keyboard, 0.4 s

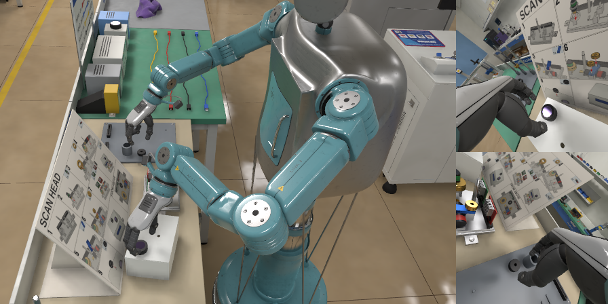R -216 907 1121, 0 100 0, -80 0 -60, 26, tips 15 18 125, 15 75 125, 6 44 74. L -133 847 663, 0 100 0, 50 0 87, 51, tips 15 -14 124, 24 -80 125, 6 -79 125. Base. Camera 1775, 6 64 77, 100 -9 0

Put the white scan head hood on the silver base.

L> a3 f5 w2 x9 thumb 0 -9 -1 index 0 4 -1 middle 0 4 0
